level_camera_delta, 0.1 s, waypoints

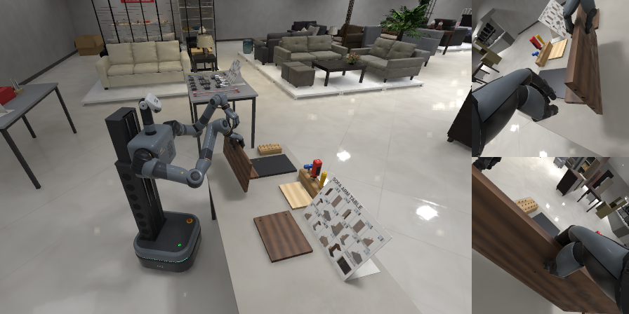R -11 826 1341, -1 100 -1, 92 1 39, 11, tips 17 36 123, 25 64 125, 6 63 125, -14 63 121. L -43 803 1602, -2 100 0, -83 -1 56, 11, tips 17 -33 124, 25 -60 125, 6 -61 125, -14 -60 121. Base. Camera 1799, -1 56 83, 100 1 0

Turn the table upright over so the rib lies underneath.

R495492497500500499489t507543473i498472487m500486493r501492497 L495497498500499500499t500500500i500499500m500500500r500500500 B500500498
